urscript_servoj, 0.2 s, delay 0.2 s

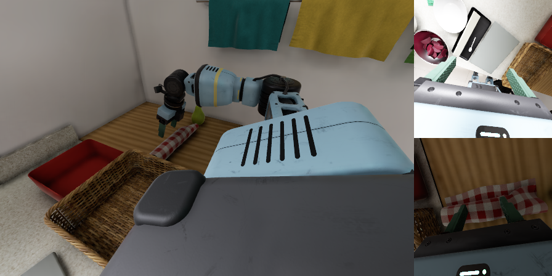R joints -7 88 27 92 85 -71 11, 448 -617 988, 33 -5 -94, -15 -99 0, 70. L joints 153 16 -95 60 124 -115 50, 484 123 1354, 0 0 -100, 0 -100 0, 110. Torso joints 458. Base. Head -72 36. Camera 109 -83 1390, 25 -77 -59, -95 -31 0
servoj([-0.1222, 1.5353, 0.4746, 1.6132, 1.4770, -1.2358, 0.1855]) # right
rq_move(92) # right
servoj([2.6661, 0.2778, -1.6609, 1.0448, 2.1621, -2.0083, 0.8729]) # left
rq_move(0) # left
set_torso([0.458])
set_base([0.000, 0.000, 0.0000])
set_head([-1.2562, 0.6294])

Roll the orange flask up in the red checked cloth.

servoj([-0.0892, 1.2988, 0.6808, 1.7668, 1.3085, -1.4965, 0.1658]) # right
set_base([0.000, 0.000, -0.0001])
